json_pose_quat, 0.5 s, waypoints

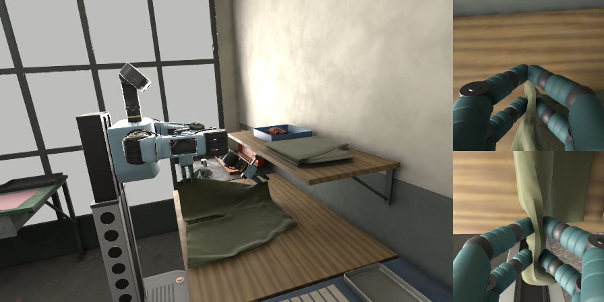R 251 8 166, 0 0 -100, 0 -100 0, 1, tips 18 0 130, 19 17 130, -19 16 130, -19 -1 130. L 640 -24 104, 76 -7 -64, -9 -100 0, 0, tips 19 4 131, 19 -5 133, -19 -6 132, -19 10 131. Base. Camera 172 -1118 589, 24 94 -25, 96 -26 -8
{"right": {"position": [0.251, 0.008, 0.166], "rotation": [0.000, -1.000, -0.001, -0.002], "gripper": 0.001, "thumb": [0.018, 0.000, 0.130], "index": [0.019, 0.017, 0.130], "middle": [-0.019, 0.016, 0.130], "ring": [-0.019, -0.001, 0.130]}, "left": {"position": [0.640, -0.024, 0.104], "rotation": [0.018, 0.905, -0.040, 0.422], "gripper": 0.000, "thumb": [0.019, 0.004, 0.131], "index": [0.019, -0.005, 0.133], "middle": [-0.019, -0.006, 0.132], "ring": [-0.019, 0.010, 0.131]}, "base": [0.000, 0.000, 0.000]}

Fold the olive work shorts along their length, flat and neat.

{"right": {"position": [0.252, -0.035, 0.203], "rotation": [-0.001, -1.000, -0.002, -0.003], "gripper": 0.000, "thumb": [0.018, 0.020, 0.117], "index": [0.019, -0.013, 0.113], "middle": [-0.019, -0.015, 0.113], "ring": [-0.019, 0.028, 0.109]}, "left": {"position": [0.640, -0.046, 0.121], "rotation": [0.021, 0.906, -0.040, 0.421], "thumb": [0.019, -0.019, 0.117], "index": [0.019, 0.031, 0.107], "middle": [-0.019, 0.028, 0.107], "ring": [-0.019, -0.023, 0.110]}}
